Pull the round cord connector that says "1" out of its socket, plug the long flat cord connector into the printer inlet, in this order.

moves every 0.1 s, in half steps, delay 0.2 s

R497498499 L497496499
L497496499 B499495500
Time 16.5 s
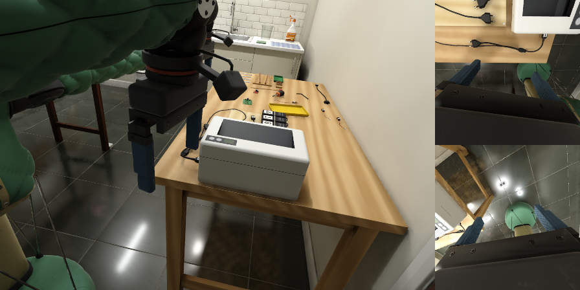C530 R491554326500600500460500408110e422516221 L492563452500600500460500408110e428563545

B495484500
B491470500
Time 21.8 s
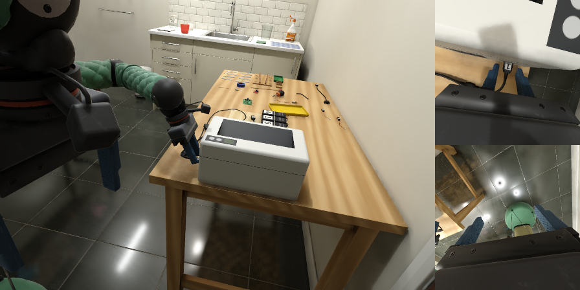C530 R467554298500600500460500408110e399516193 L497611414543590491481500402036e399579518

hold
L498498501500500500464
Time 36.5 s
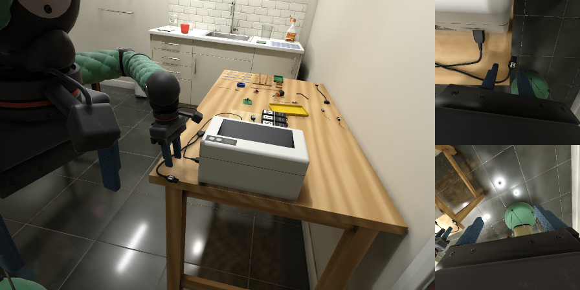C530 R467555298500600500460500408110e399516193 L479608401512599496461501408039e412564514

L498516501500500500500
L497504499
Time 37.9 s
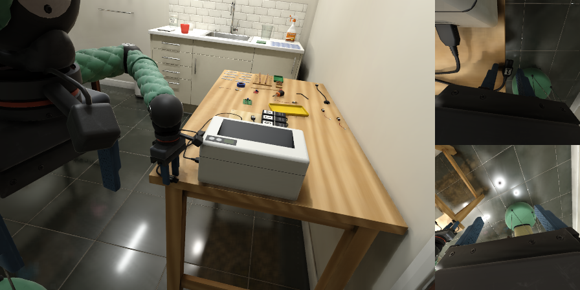C530 R467555298500600500460500408110e399516193 L479621399506600497459500409039e416561512

L497498499500500500461
L497496499
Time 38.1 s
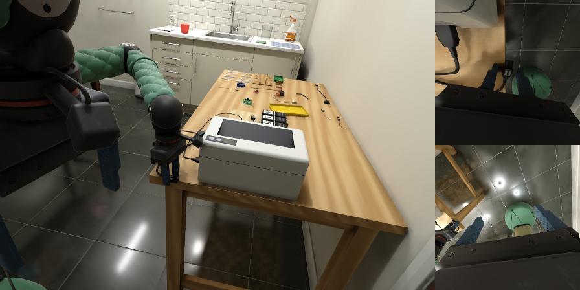C530 R467554298500600500460500408110e399516193 L479621399506600497459500409039e417561512

hold
hold
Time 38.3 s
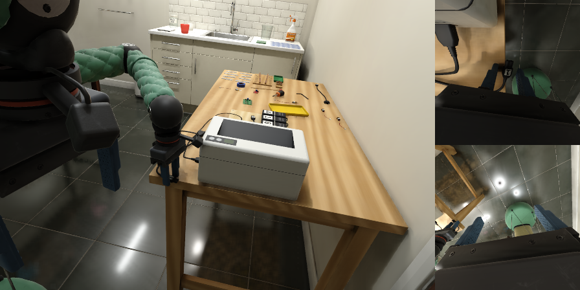C530 R467554298500600500460500408110e399516193 L479621399506600497459500409039e417561512

hold
hold
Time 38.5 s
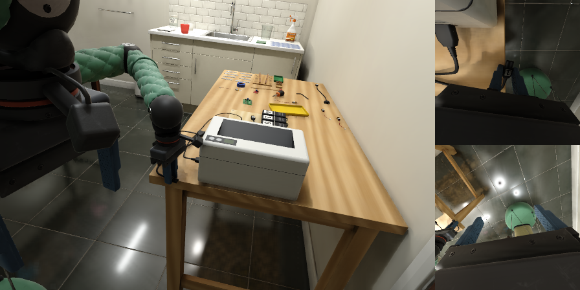C530 R467554298500600500460500408110e399516193 L479621399506600497459500409020e417561512

L498490505500504500500
L498484513500510500500
L498488520500514500500
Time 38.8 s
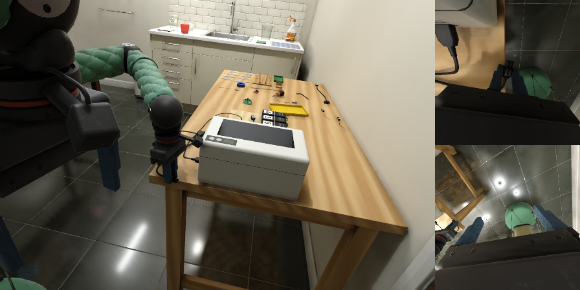C530 R467554298500600500460500408110e399516193 L479621399506600497459500409020e417561512

L500494523500516500500
L500498525502516499500
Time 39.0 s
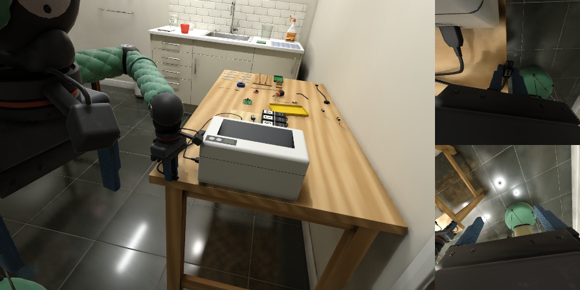C530 R467554298500600500460500408110e399516193 L479620401506600497455500411020e415562512

L500496525502518499500
L498496526500518500500
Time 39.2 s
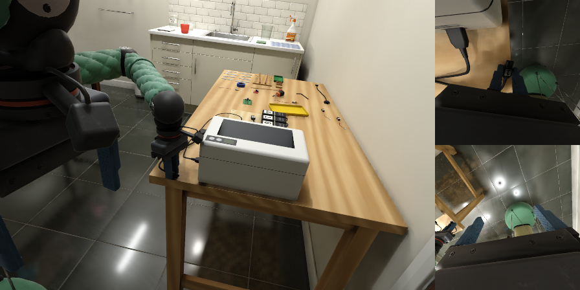C530 R467554298500600500460500408110e399516193 L479620403506600496450499413020e413565514

L498498526500516500500
L499502522500514500500
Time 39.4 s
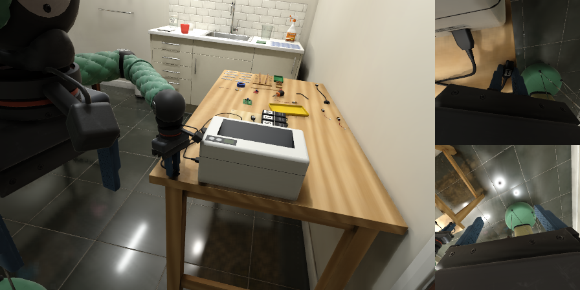C530 R467554298500600500460500408110e399516193 L479620406506600496444500417020e410567515

L501504515499510498510
L500504506
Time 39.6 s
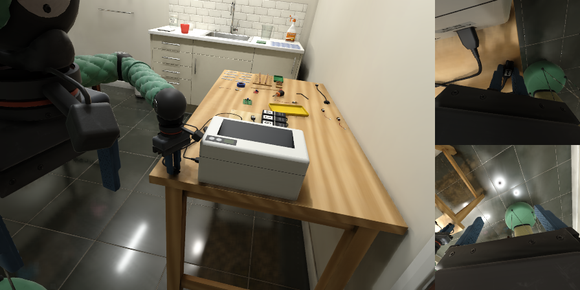C530 R467554298500600500460500408110e399516193 L479620409505600496440500420020e407570516

hold
hold
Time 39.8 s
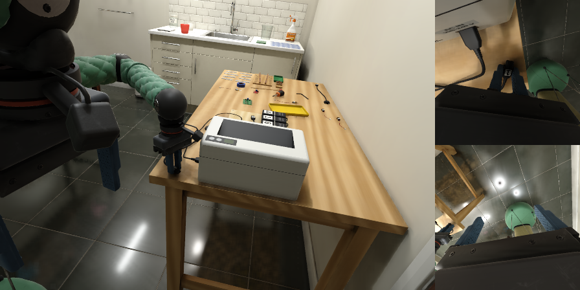C530 R467554298500600500460500408110e399516193 L479621410506600495437500422020e405572516

hold
hold
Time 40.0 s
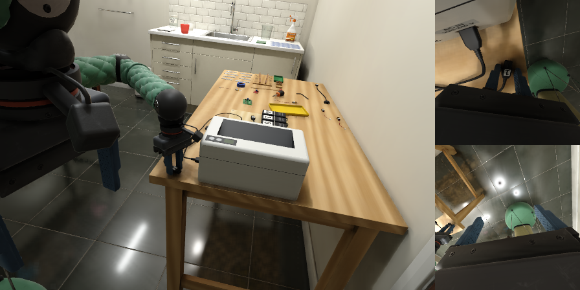C530 R467554298500600500460500408110e399516193 L480621410506600495437500422030e405573516

L496476501
L494452502
L491432503500498500500
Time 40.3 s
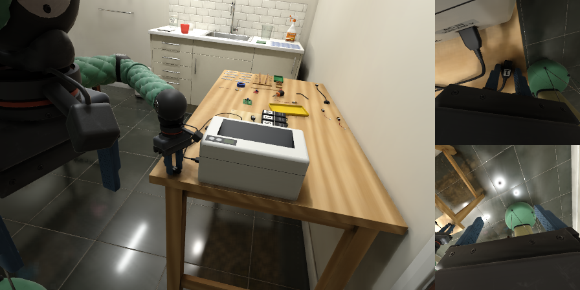C530 R467554298500600500460500408110e399516193 L479621410506600495437500422030e405573516

L487422505502492499523
L480412511501480502500
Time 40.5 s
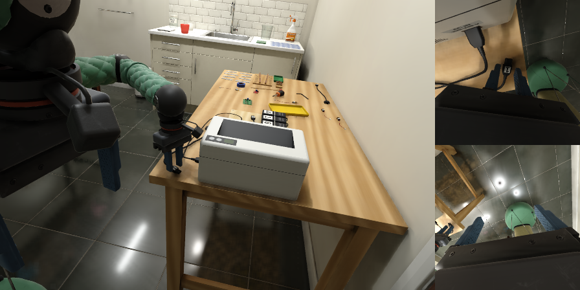C530 R467554298500600500460500408110e399516193 L479617410506600495437500422030e405573516

L475404515501470502540
L470404519500466500525
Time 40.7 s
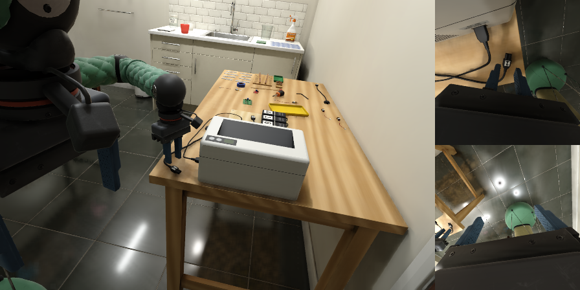C530 R467554298500600500460500408110e399516193 L478609411506600496439500421030e405573516

L470414517500468500511
L475430513500472500500
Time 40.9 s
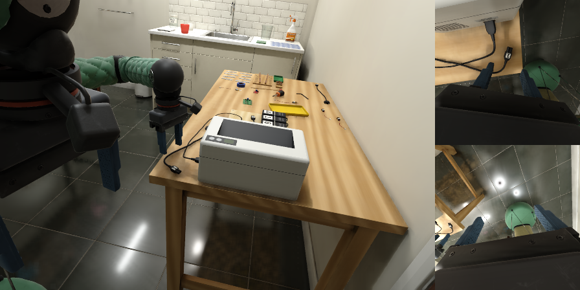C530 R467554298500600500460500408110e399516193 L476599413506600496448500415068e405574516

L484452508503482501500
L491472503503490501500
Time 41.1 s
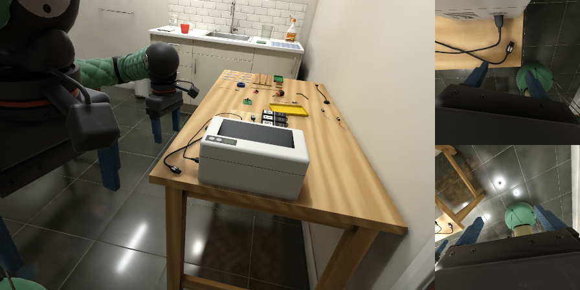C530 R467554298500600500460500408110e399516193 L473591415507600497458500409079e404575516

L494484502500494500500
hold
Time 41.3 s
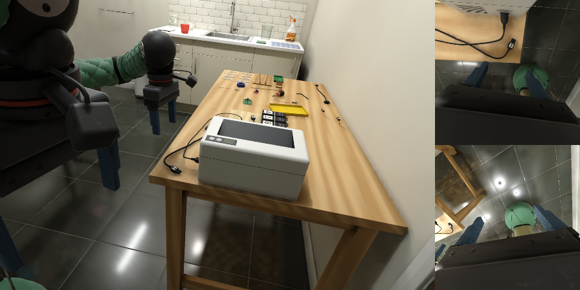C530 R467554298500600500460500408110e399516193 L471585416507600497465500406079e405575516

hold
hold
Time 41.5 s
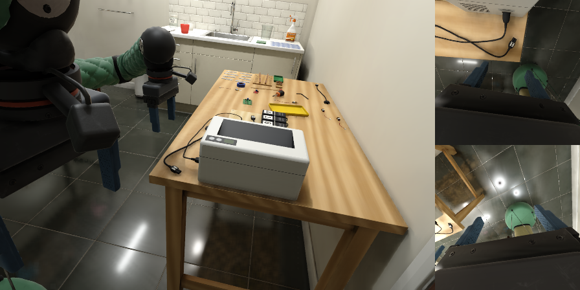C530 R467555298500600500460500408110e399516193 L471584416507600498467500406079e405574516

hold
hold
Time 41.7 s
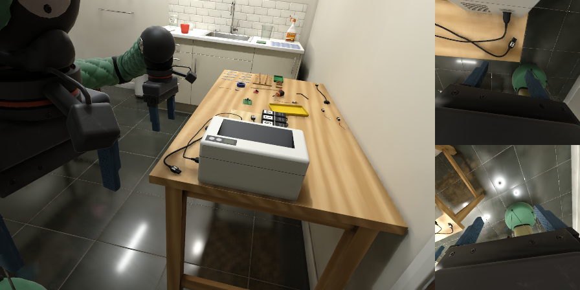C530 R467554298500600500460500408110e399516193 L471584416507600498467500405079e405575516

hold
hold
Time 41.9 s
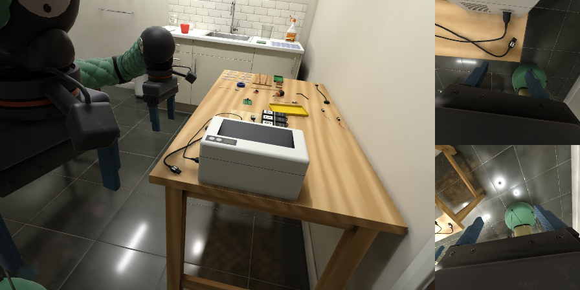C530 R467554298500600500460500408110e399516193 L471584416507600498467500405079e405575516

hold
hold
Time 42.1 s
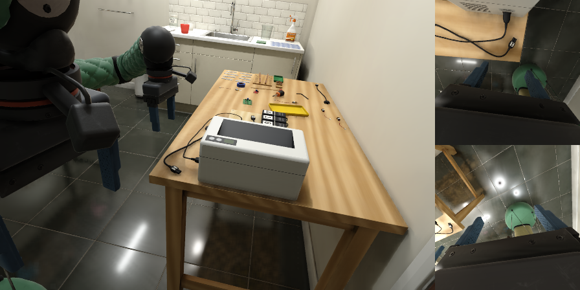C530 R467554298500600500460500408110e399516193 L471584416507600498467500405079e405575516

hold
hold
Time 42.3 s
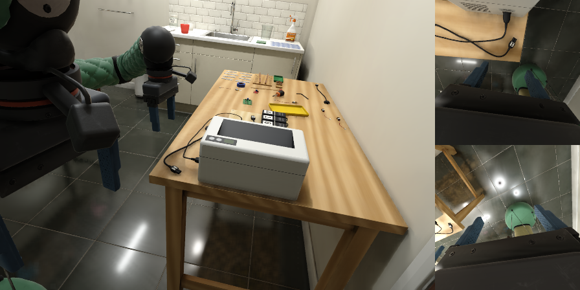C530 R467554298500600500460500408110e399516193 L471584416507600498467500405079e405575516

done
